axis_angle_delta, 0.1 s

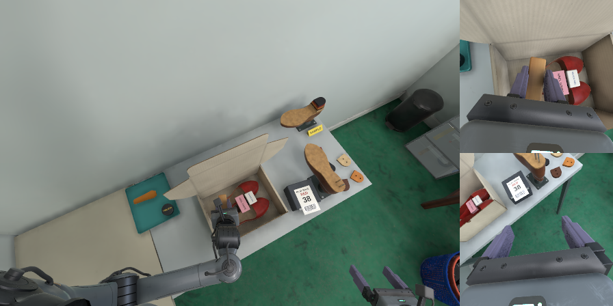R 289 -406 1078, 62 23 -75, 31 -95 -4, 94. L 346 96 950, 57 30 -76, 47 -88 0, 32. Base. Head 20 66. Camera 216 20 1790, 38 14 -91, 34 -94 0

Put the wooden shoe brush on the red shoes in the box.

right position: 0.0 0.0 0.0; rotation: 0.75 0.38 0.54 0.1
left position: 1.5 -3.1 -1.2; rotation: -0.02 0.07 1.00 7.0; gripper: 3.0
base: 0.0 0.0 0.0
